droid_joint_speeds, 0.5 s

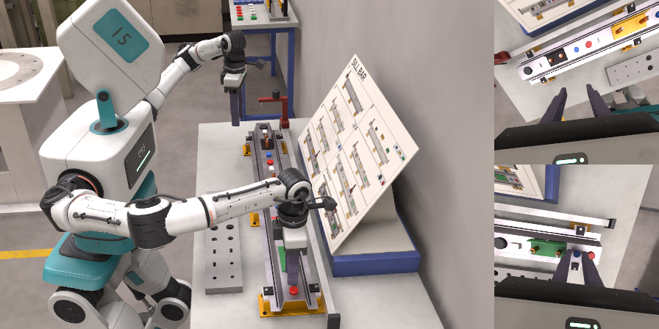R joints 110 28 -108 66 109 -89 22, 576 -212 106, 0 0 -100, 23 -97 0, 27. L joints 130 73 -96 114 -65 114 -134, 338 350 213, 0 0 -100, 0 -100 0, 50. Torso joints 297. Base. Camera 648 -1070 982, -16 82 -55, 98 18 -3

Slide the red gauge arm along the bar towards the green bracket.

[0.06, 0.04, 0.03, 0.05, 0.01, -0.06, 0.04, 0.79, -0.01, 0.05, 0.01, -0.09, -0.09, 0.05, -0.05, 0.61, 0.000, 0.000, 0.000, 0.000]
